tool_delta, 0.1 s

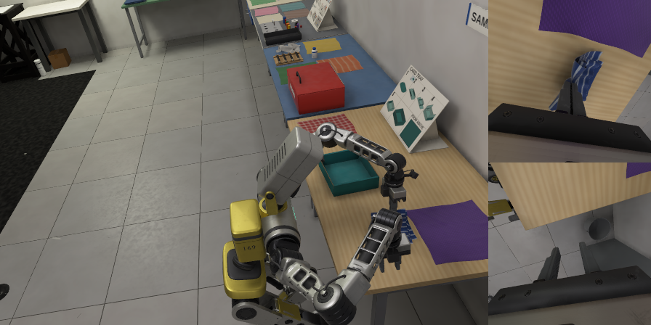R 304 1043 769, 9 100 0, 100 -9 3, 36. L 412 1109 1076, 1 99 -13, 8 -13 -99, 1. Base. Camera 2006, -9 59 80, 99 15 0

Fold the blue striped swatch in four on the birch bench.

R500500500 L499506482507500500499 B500500500
